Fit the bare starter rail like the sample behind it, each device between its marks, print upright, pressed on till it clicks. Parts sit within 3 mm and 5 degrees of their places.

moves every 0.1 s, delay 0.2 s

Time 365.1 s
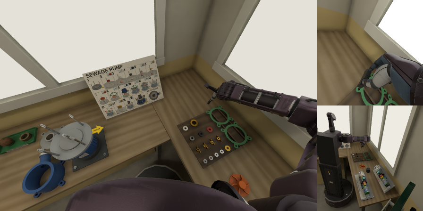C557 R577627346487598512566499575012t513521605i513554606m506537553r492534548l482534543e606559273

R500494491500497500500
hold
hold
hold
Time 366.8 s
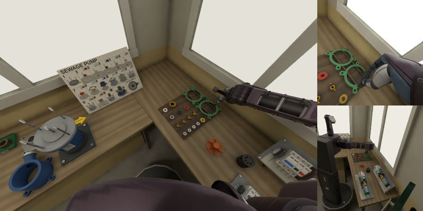C557 R578621338486599510559500581012t513521605i513554606m506538553r491535547l482535543e609556268

B433477437
B432477435
B431477435
B434478437
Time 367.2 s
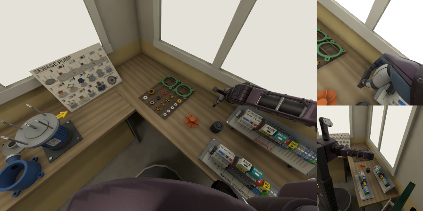C557 R578621338486598510559500581012t513521605i513554606m506538553r491535547l482535543e608556270

B436478439
B439479442
B442480445
B448482450
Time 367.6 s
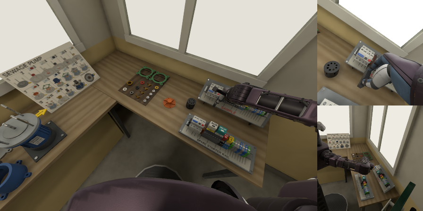C557 R578621338486598511559500581012t513521605i513554606m506538553r491535547l482535543e608556270

B454483455
B459485461
B466487468
B475490476
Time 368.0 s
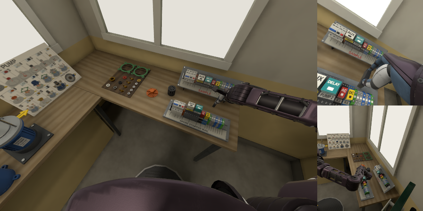C557 R578621338486598511559499581012t513521605i513554606m506538553r491535547l482535543e609556269

B483493483
B490496490
hold
hold
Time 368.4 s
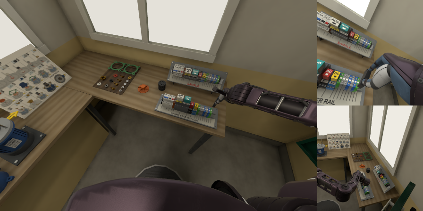C557 R578621338486598511559499581012t513521605i513554606m506538553r491535547l482535543e610556266

hold
hold
hold
hold
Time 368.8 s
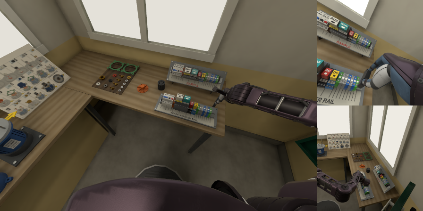C557 R578621338486599510559500581012t513521605i513554606m506538553r491535547l482535543e611556264

hold
hold
R503508500500498500500
R507517501500495500500
R512527502500491500500
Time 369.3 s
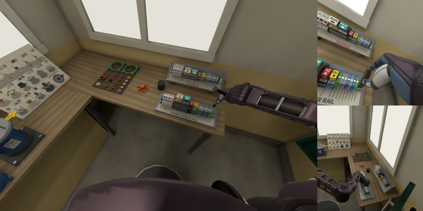C557 R578621338486599510559500581012t513521605i513554606m506538553r491535547l482535543e611556264

R515533503500488500500
R515538503500485500500
R514540503500484500500
R510538502501487500500
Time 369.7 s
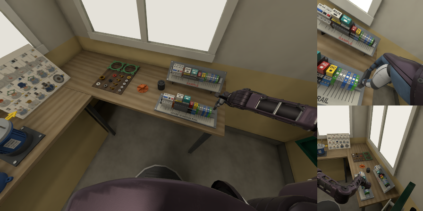C557 R583631339485599509550500587012t513521605i513554606m506538553r491535547l482535543e611559263

R506533501501492500500e494512509
R501524500500496500500e495508507
R500515500
R499508499
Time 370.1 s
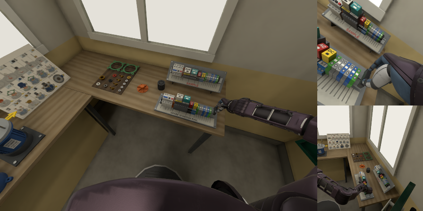C557 R587646340483598506533500594012t513521605i513554606m506538553r491535547l482535543e609564264

R500504499
R500501500
R499501500
hold
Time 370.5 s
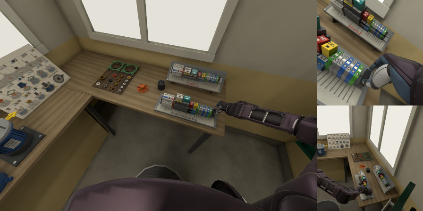C557 R587651340483598505532500595012t513521605i513554606m506538553r491535547l482535543e608566266

hold
hold
R496501500
R493503502
R491503502
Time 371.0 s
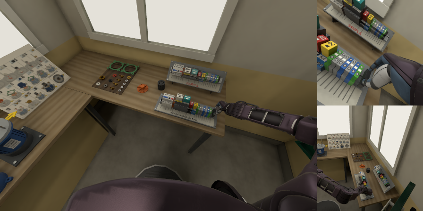C557 R587651340484598505532500595012t513521605i513554606m506538553r491535547l482535543e608567266

R492503502
R495504501
R498506500
R499506500
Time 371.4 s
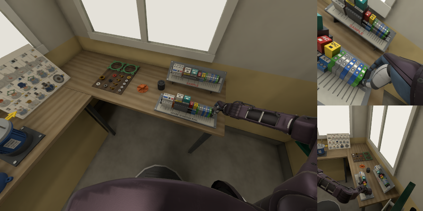C557 R585652341484598505532500595012t513521605i513554606m506538553r491535547l482535543e607568267

R499505500
R499503500
R499502499
hold
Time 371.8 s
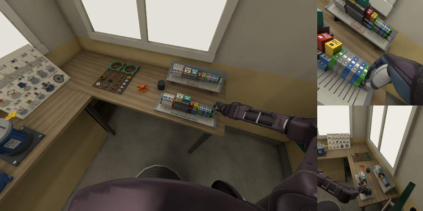C557 R585655341484598505532500595012t513521605i513554606m506538553r491535547l482535543e606570268

hold
R499501500501498500500
R499502500501497500500
R499505500501497500500
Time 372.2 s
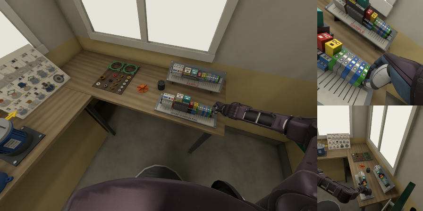C557 R585655341484598506532500595012t513521605i513554606m506538553r491535547l482535543e606570268

R499508500i503485495r500501500
R498511500
R498513501
R498515501i503484495
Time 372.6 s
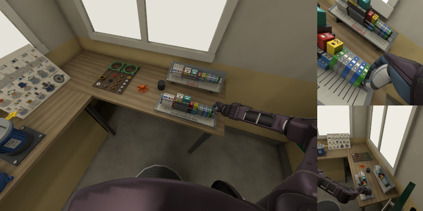C557 R585655342483598507529498596012t513521605i513554605m506538553r491536547l482535543e606570269

R498516501
R498517501
R498516501
R498512501
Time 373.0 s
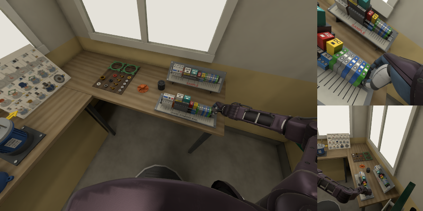C557 R585655343483598507530499596012t513521604i514554606m506538553r491536547l482535543e606571270

R498507500
R498503500
R498500500
R498499500
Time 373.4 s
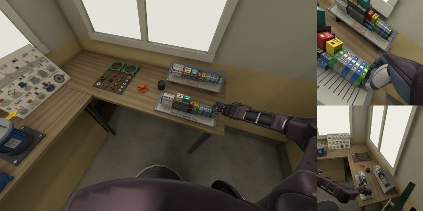C557 R585655342483598506529499596012t514521604i514554606m506538553r491536547l482535543e606570269

R498498500
hold
hold
R498497501
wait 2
R499498500t500513497i500487496
R499499500500500500500t500505499i500496499
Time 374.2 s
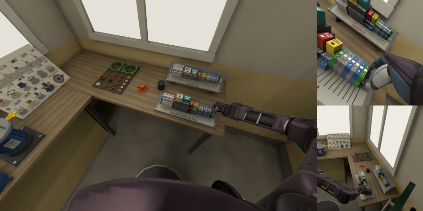C557 R585655341483598506529499596013t514521605i514554606m506538553r491536547l482535543e606570268

Rt500499500i501501500
R499497499t500497500i501503500
R499490498t500496500i501505500
R498482495t500487499i500516499m500499504r500498502l500500501
R495474488t499492500i499517499m500498506r500498503l500498504e510482488
